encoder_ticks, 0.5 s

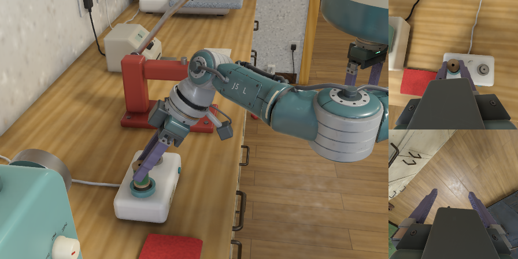R joints 86 0 -79 89 -94 101 -92, 292 44 98, 0 0 -100, 0 -100 0, 80. L joints 77 82 -76 78 61 -71 55, 371 576 106, 32 45 -83, 82 -58 0, 28. Torso joints 558. Camera -171 843 572, 68 -49 -54, -59 -81 -2
3028,2044,1148,3055,976,3195,1003,80,2929,2975,1187,2934,2739,1242,2675,28,558

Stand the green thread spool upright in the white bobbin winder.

3028,2044,1148,3056,976,3195,1003,80,2900,2976,1174,2934,2737,1278,2695,20,558
